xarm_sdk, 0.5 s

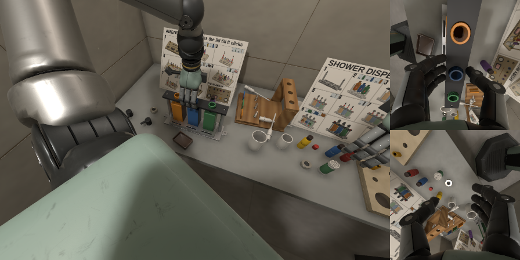R 550 -122 249, -1 0 -100, -98 21 1, 66, tips 0 -43 145, 23 41 147, 0 41 147, -23 41 147. L 416 384 162, 1 0 -100, 91 42 1, 38, tips 0 30 144, 23 -25 146, 0 -25 146, -23 -25 146. Base. Head 45 55. Camera 105 53 601, 40 41 -82, 71 -70 0
right.set_servo_cartesian([550.2, -121.6, 248.8, 179.6, -0.2, -102.2])
right.set_gripper_position(445)
right.move_thumb(0.0, -42.9, 144.9)
right.move_index(23.0, 40.8, 146.7)
right.move_middle(0.0, 40.9, 146.6)
right.move_ring(-23.0, 40.9, 146.7)
left.set_servo_cartesian([416.5, 383.8, 162.2, 179.4, 0.1, 114.8])
left.set_gripper_position(255)
left.move_thumb(0.0, 30.5, 144.4)
left.move_index(23.0, -24.6, 146.4)
left.move_middle(0.0, -25.0, 146.4)
left.move_ring(-23.0, -25.3, 146.2)
base.move(0.0, 0.0, 0.0)
head.move(45.4, 55.0)

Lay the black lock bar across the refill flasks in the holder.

right.set_servo_cartesian([550.1, -121.5, 248.9, 179.6, -0.2, -102.2])
right.set_gripper_position(448)
right.move_thumb(0.0, -43.6, 145.2)
right.move_index(23.0, 41.2, 146.7)
right.move_middle(0.0, 41.2, 146.7)
right.move_ring(-23.0, 41.3, 146.7)
left.set_servo_cartesian([415.9, 384.0, 148.1, 179.4, 0.1, 114.8])
left.set_gripper_position(157)
left.move_thumb(0.0, 6.9, 137.1)
left.move_index(23.0, -12.7, 143.4)
left.move_middle(0.0, -13.0, 143.3)
left.move_ring(-23.0, -13.4, 143.2)
head.move(45.3, 55.0)
